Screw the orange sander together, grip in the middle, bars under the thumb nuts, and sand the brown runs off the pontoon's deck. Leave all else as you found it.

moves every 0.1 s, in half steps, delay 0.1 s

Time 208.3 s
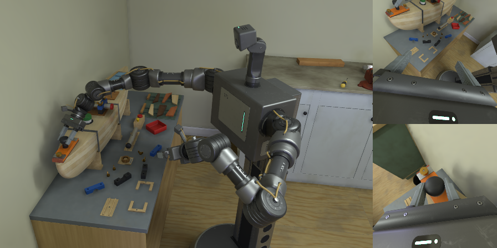C532 R360742592461567436415500552044e447683656 L494699521462557573589503545110e564687437

R511506589
R510506585
R508506558
R502506513
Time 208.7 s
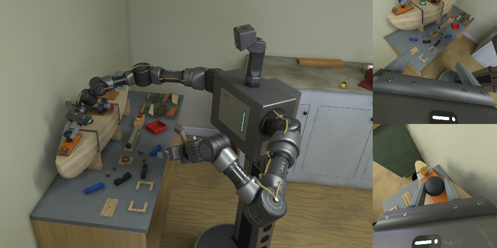C532 R362742606461566436415500552044e450683667 L494699521462557573589503545110e564687437

R497506472
R491506434
R490506413
R492506419
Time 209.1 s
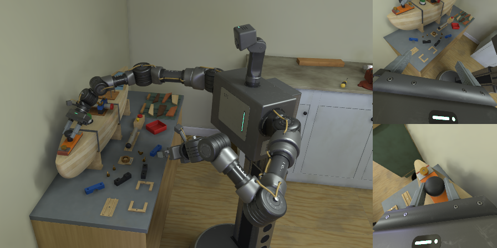C532 R361742603461567436415500552044e449683665 L494699521462557573589503545110e564687437

R493506440
R496506468
R501506487
hold
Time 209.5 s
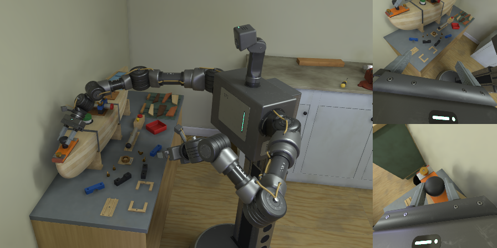C532 R360742591461567436415500552044e447683654 L494699521462557573589503545110e564687437

hold
R502486499
R504466499
R517446503
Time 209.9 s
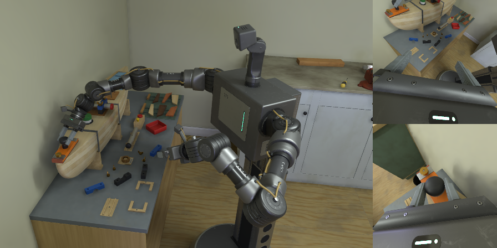C532 R360741590461567437415500552044e447683654 L493699521462557573589503545110e564687437

R538442507
R573454516
R604474523
R615486525
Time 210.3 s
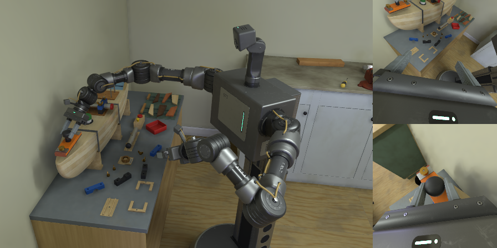C532 R367732592461567437415500552044e449677666 L493699521462557573589503545110e564687437

R607490521e543494592
R579494514
R548496507
R524498502
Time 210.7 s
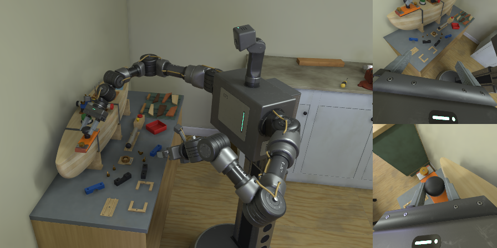C532 R388730596461567437415500553044e457677686 L493699521462557573589503545110e564687437

R513500501
hold
hold
hold
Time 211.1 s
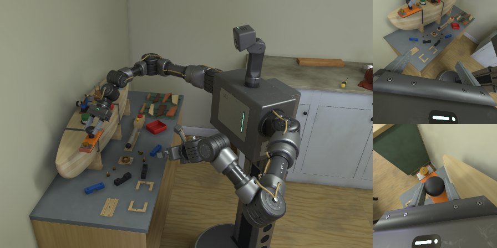C532 R391730597461567437415500552044e459677688 L493699521462557573589503545110e564687437

R502496499
hold
hold
hold
R516504491
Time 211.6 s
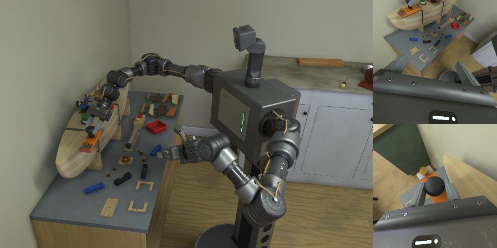C532 R391730597461567437415500552044e459677688 L493699521462557573589503545110e564687437

R533512481
R555528470498500501500
R572542462
R587562463497498500500
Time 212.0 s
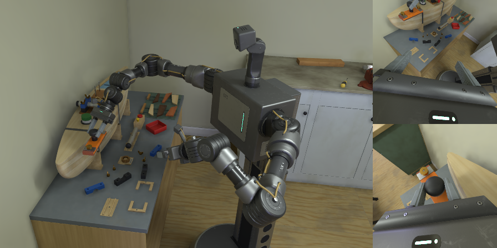C532 R397733593461567437415500552044e459679689 L493699521462557573589503545110e564687437

R592574470
R592586480
R591590485
R589592489e507546500
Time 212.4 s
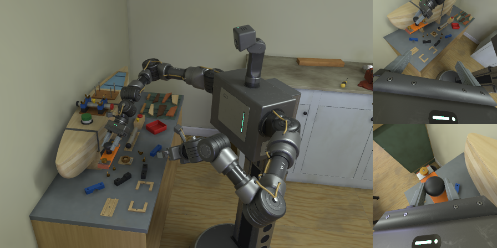C532 R415748586461566436414500552044e460687690 L493699521462557573589503545110e564687437

R589592489e506548495
R589592489
R587592490
R584592493
